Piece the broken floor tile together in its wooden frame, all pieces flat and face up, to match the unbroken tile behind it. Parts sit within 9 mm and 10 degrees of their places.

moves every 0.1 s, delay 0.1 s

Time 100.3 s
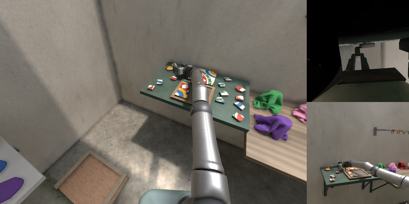C544 R549629490455527585411500454015e560610351

R490499495500495500500
R495496496500497500500
R501491497
R503488498
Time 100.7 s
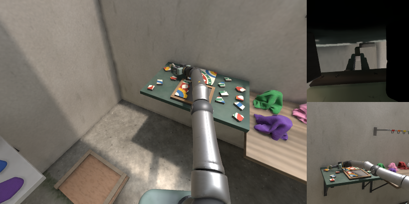C544 R547627488451527583414500449015e560606351

R501489499500502500500
R498493502500504500500
R494497506500505500500
R488500511501509500500
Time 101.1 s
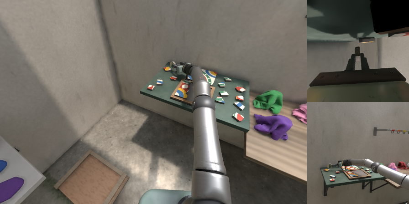C544 R546624489455527585411500454015e559601350

R483499514501512500500
R481498513501513500500
R481500512501514500500
R482499509501514501500
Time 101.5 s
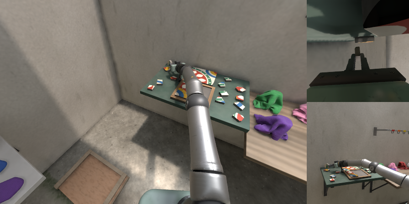C544 R538624495473526593404500472015e549598351

R482500507501514500500
R483500505501514500500
R483500502501513500500e472500501
R484499500501513500500e470500498
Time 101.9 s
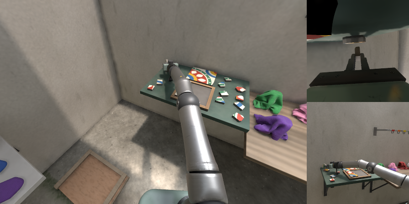C544 R531624497490525596400500490015e542597351

R483498497500514500500
R483500493499514500500
R484501490499513500500
R486501489499512500500
